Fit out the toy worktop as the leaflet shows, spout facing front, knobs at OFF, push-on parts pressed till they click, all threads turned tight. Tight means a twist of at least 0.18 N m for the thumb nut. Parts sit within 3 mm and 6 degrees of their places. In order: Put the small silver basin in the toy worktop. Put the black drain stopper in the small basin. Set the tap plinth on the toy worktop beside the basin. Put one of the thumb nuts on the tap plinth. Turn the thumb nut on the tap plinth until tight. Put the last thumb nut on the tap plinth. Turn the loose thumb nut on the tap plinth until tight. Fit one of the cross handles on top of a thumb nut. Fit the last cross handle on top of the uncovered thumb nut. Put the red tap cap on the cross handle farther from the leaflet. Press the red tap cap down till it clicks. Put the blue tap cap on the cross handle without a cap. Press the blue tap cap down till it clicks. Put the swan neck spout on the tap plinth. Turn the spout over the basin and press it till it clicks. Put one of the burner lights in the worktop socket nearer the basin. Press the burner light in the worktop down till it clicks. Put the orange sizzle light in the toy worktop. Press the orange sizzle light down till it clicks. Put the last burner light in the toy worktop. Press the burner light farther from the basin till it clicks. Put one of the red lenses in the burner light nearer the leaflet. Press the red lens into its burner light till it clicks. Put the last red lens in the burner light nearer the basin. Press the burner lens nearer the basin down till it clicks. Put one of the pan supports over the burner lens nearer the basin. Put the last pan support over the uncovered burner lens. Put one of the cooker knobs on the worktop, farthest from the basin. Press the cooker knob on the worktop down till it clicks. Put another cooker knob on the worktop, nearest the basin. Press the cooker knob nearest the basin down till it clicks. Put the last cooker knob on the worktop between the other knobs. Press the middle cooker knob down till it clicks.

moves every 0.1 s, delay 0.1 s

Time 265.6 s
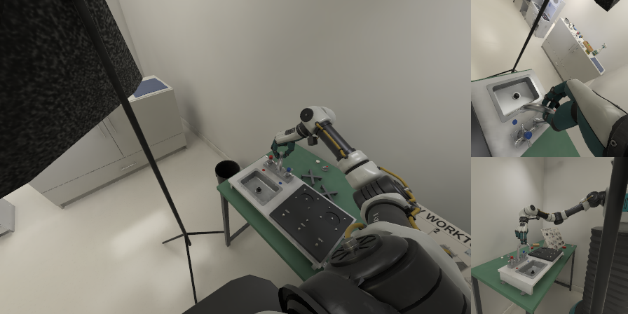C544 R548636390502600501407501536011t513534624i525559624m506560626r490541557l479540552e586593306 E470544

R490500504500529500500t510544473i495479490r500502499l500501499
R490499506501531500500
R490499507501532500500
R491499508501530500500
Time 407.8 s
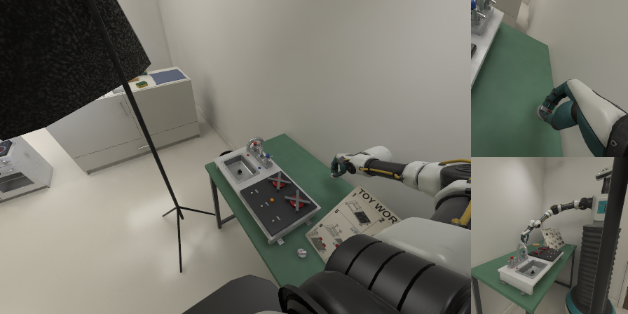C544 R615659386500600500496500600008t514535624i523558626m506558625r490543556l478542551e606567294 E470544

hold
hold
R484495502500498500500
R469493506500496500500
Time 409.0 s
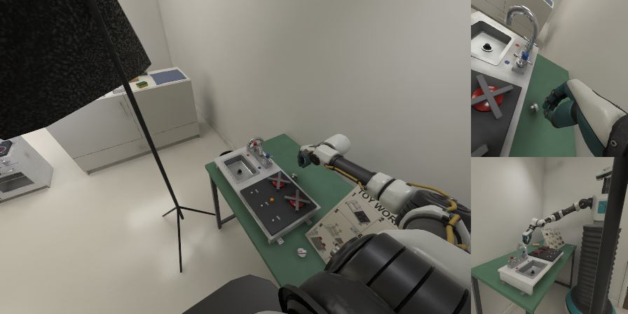C544 R575654393500600499474501597000t515541624i524553625m506552625r490540564l479539557e599590292 E470544

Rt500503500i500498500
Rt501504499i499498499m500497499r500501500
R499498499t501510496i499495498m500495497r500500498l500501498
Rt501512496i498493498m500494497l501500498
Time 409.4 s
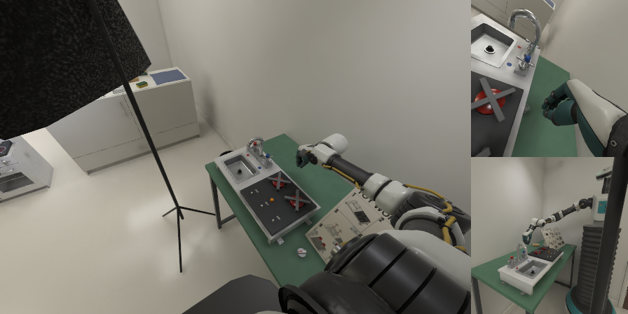C544 R575654393500600499474501597000t515542624i523551625m506551625r490540565l479539559e598590292 E470544

R498497499t501505498i500499500m500500499
R499497499t500488501i501513501m501515501r500500501l500500501
R499496499t500474501i501525501m501523501
Rt500473501i501526500m499526500
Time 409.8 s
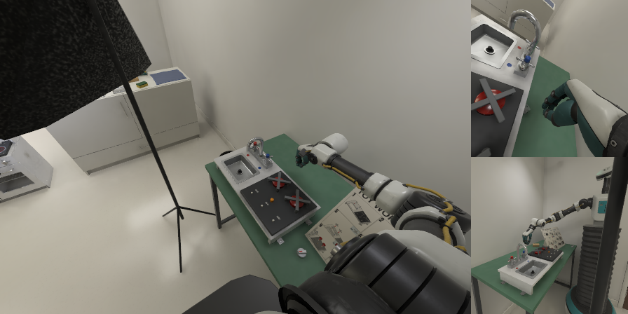C544 R575653393500600499474501597014t515533624i524561626m507563626r490540565l479539559e598590292 E470544

R499493499i499518499r500500501l500500501
R500490499
R511493505500497499500
R524502513500494500500
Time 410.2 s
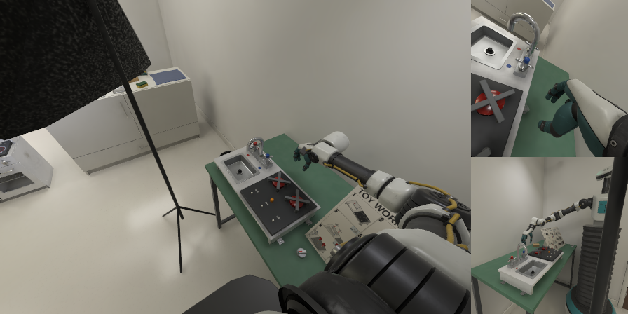C544 R576651394501600499473501596049t515515625i524579625m506579625r490540566l479539560e599587293 E470544

R532514518501492500500t500499500
R531521518501491500500
R528523516501491500500
R521519513500492500500
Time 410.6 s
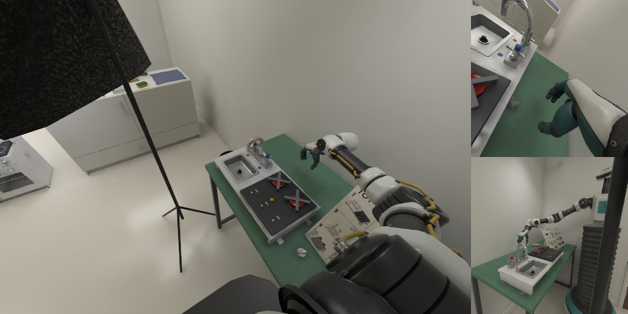C544 R588658401499600500463500593050t515514625i523579625m506579625r490540566l479539560e589595300 E470544

R513513508500495499500
R505505502500497499500
hold
R501497497501500499500
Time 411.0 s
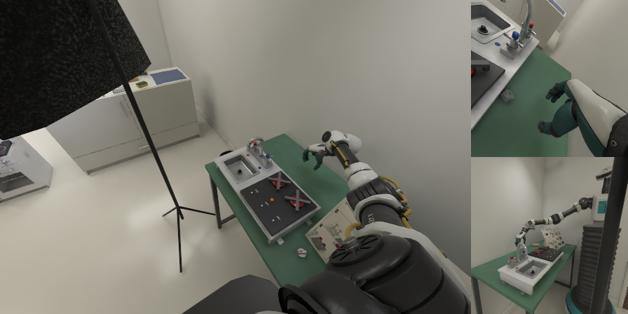C544 R592662403499600499458500591050t515514625i523579625m506579625r490540566l479539560e582596307 E470544

hold
hold
hold
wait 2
R499498499
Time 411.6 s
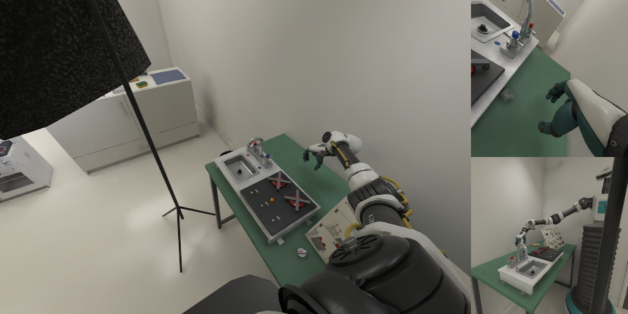C544 R592662403500600500458500591050t515514625i523579625m506579625r490540566l479539560e583596306 E470544

hold
hold
hold
hold
Rt500498500i500503501m500497499
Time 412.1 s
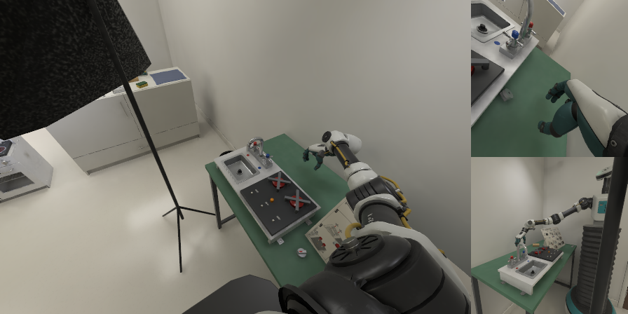C544 R592662403500600500458500591050t515514625i523579625m506579625r490540566l479539560e582596307 E470544

Rt499490501i497512502m499481490
Rt500481500i494520500m499467470
Rt500477498i494521497m500469460
Rt500483498i494514497m501484462
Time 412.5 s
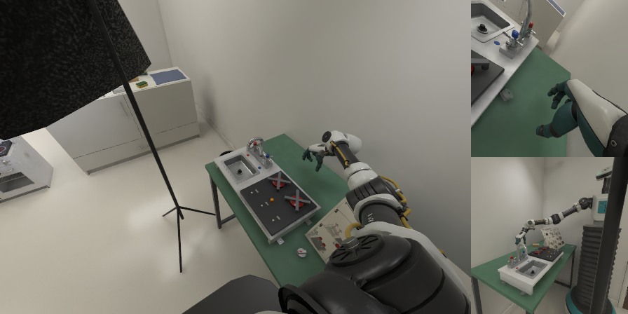C544 R592662404500600500458500591061t515497625i519598626m505548597r490540566l479539560e582596307 E470544

Rm501495481
Rm501498493
Rm500500496
hold
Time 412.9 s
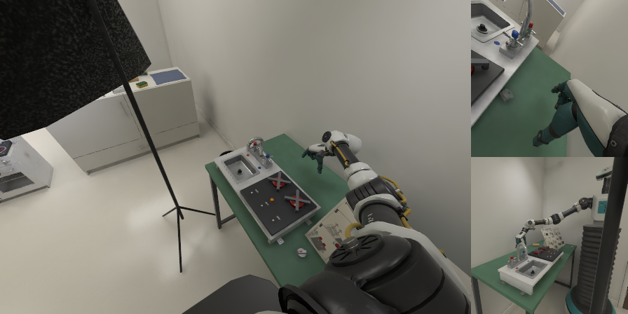C544 R592662404500600500458500591071t515488623i515605624m506542577r490540566l479539560e582596307 E470544

hold
hold
B502500500
B507498500
B514497500
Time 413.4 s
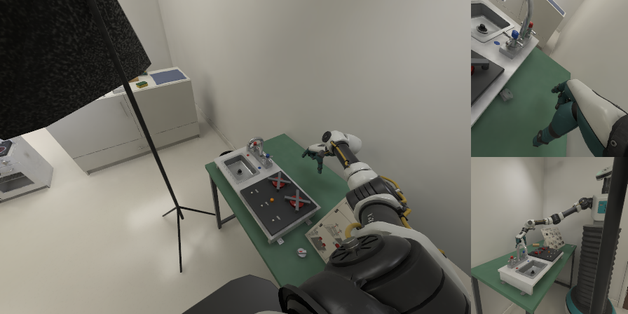C544 R592662404500600500458500591072t515488623i515605624m506543574r490540566l479539560e582596308 E470544

B522495500
B528494500
B534493500
B539492500
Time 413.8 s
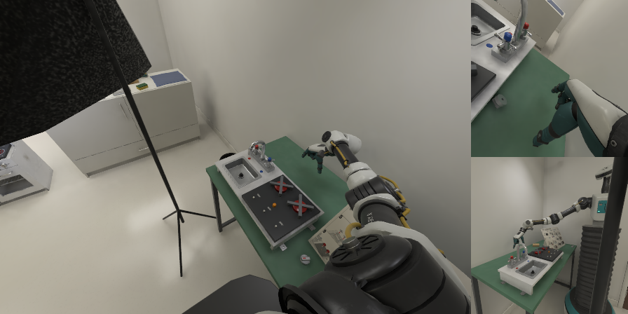C544 R592662404500600500459500591072t515488623i515605624m506543574r490540566l479539560e581596310 E470544

B543491500
B546490501
B548490501
B551489500
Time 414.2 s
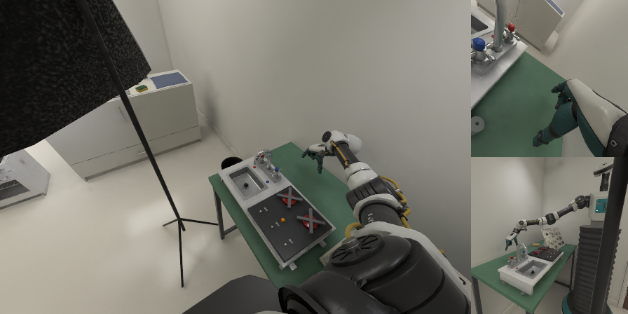C544 R592662404500600500458500591072t515488623i515605624m506543574r490540566l479539560e581596310 E470544

B551489500
B550490500
B549490500
B546490500
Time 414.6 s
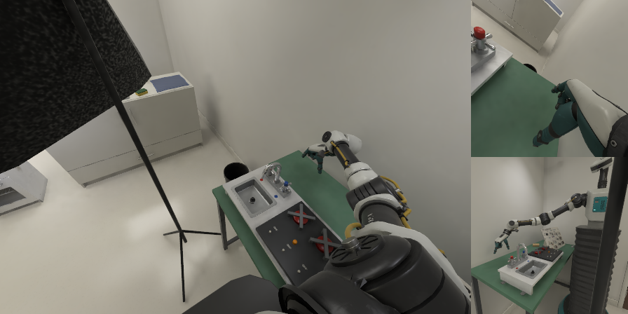C544 R592663403500600500458500591072t515488623i515605624m506543574r490540566l479539560e581596309 E470544

B543491501
B538492501
B533493500
B528494500
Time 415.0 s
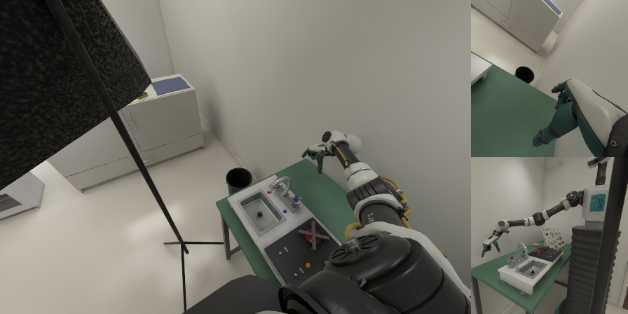C544 R592663403500600500458500591072t515488623i515605624m506543574r490540566l479539560e582596308 E470544

B521496500
B515497500
B507498500
hold
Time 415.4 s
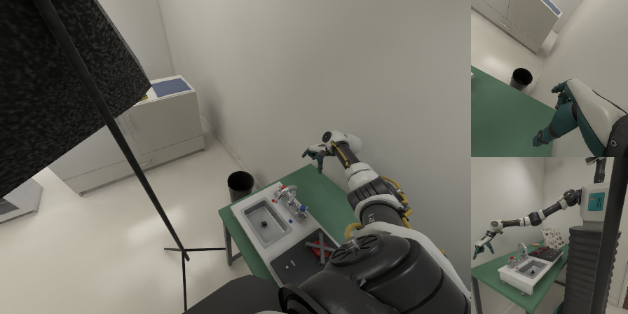C544 R592663403500600500458500591072t515488623i515605624m506543574r490540566l479539560e583595306 E470544

hold
hold
hold
hold
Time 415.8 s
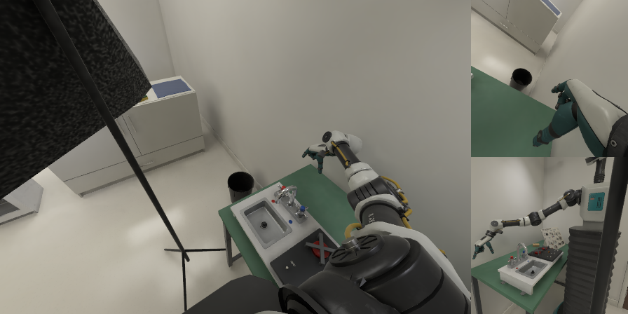C544 R592662404500600500458500591072t515488623i515605624m506543574r490540566l479539560e582596307 E470544

hold
hold
hold
hold
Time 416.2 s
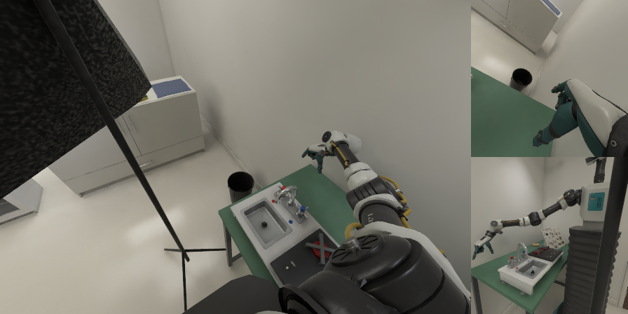C544 R592663403500600500458500591072t515488623i515605624m506543574r490540566l479539560e582596307 E470544

R499498497
R498503498e497505503
R498512498e497513503
R498521498e496521504
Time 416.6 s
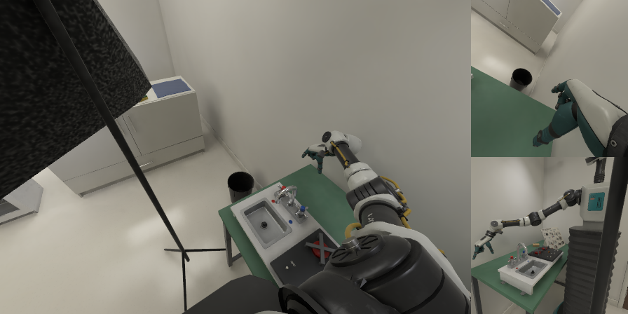C544 R592663404500600500458500591072t515488623i515605624m506543574r490540566l479539560e582597307 E470544

R499522498e498523503
R499516499e500520502
R499507498e501512501
hold
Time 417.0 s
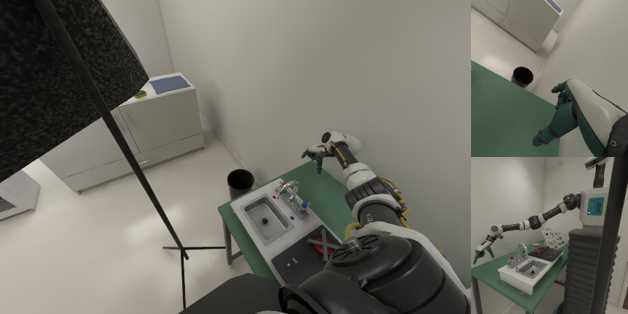C544 R592663403500600500458500591072t515488623i515605624m506543574r490540566l479539560e582596306 E470544

hold
hold
hold
hold
